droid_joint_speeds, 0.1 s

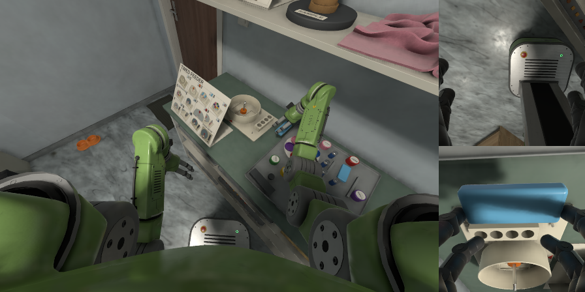R joints 17 33 14 70 144 138 -18, 639 -300 119, 22 22 -95, -71 71 0, 95, tips 18 -54 147, 18 57 146, -18 41 147, -18 -40 147. L joints 3 -65 92 90 110 159 -163, 325 212 129, 0 0 -100, 0 -100 0, 126, tips 18 74 147, 18 -74 147, -18 -74 147, -18 74 147. Torso joints 695. Base. Camera 102 3 727, 53 3 -85, 6 -100 0

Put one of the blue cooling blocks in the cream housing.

[-0.03, 0.05, -0.04, -0.05, 0.02, -0.06, 0.06, 0.37, 0.000, -0.017, -0.007, 0.000, 0.010, 0.000, 0.000, 0.029, 0.000, 0.000, -0.029, 0.000, 0.05, 0.07, 0.01, -0.10, 0.02, -0.01, -0.03, 0.00, 0.000, 0.000, 0.000, 0.000, 0.000, 0.000, 0.000, 0.000, 0.000, 0.000, 0.000, 0.000, 0.000, 0.042, 0.042, 0.00]
